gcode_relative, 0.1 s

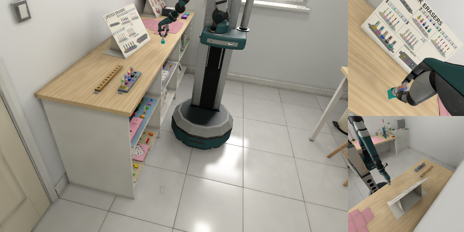R 49 -398 907, 0 0 -100, -7 -100 0, 8, tips 15 30 124, 16 62 125, 7 45 63. Base. Camera 1750 75 1526, -77 -15 -62, -24 97 6

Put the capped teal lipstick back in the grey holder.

G91 G1 X11.1 Y-1.0 Z-0.2 A0.0 B0.0 C1.5 S0.0
M100 (base) 0.3 0.0 0.0
